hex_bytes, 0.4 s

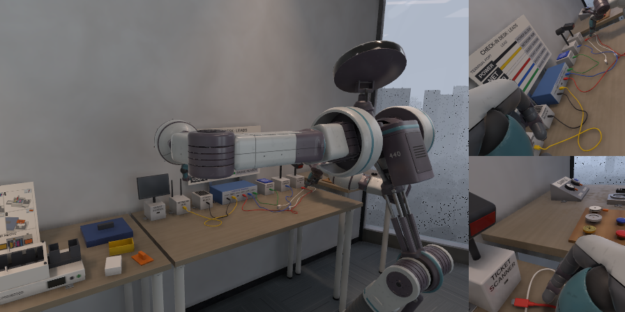R 515 575 1997, -39 82 42, 73 0 68, 9, tips 21 37 154, 23 79 155, 9 54 93. L -189 339 1271, 0 98 18, -30 17 -94, 9, tips 24 -38 133, 26 -80 135, 9 -54 93. Base. Camera 1425, 0 18 98, 100 0 0

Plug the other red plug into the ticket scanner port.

8097FC806800800800E418047B380C7F185780D800800800800800800800800800EC7800800800800800800800800800800800800
